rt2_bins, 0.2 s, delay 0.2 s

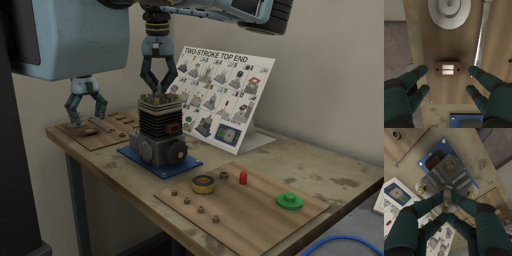R 383 58 206, 6 6 -100, -64 77 1, 7, tips 19 -13 131, 19 11 131, -19 3 131, -19 -7 131. L 359 360 62, 0 0 -100, 98 -21 0, 64, tips 18 40 131, 19 -40 131, -19 -40 131, -19 40 131. Base. Camera -278 -561 412, 74 57 -34, 61 -79 0

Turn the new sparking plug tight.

0 128 127 129 127 127 115 255 128 128 128 128 128 128 128 128 128 128 128 128 128 128 128 128 128 128 109 128 128 128 128 128 128 128 128 128 128 128 128 128 128 128
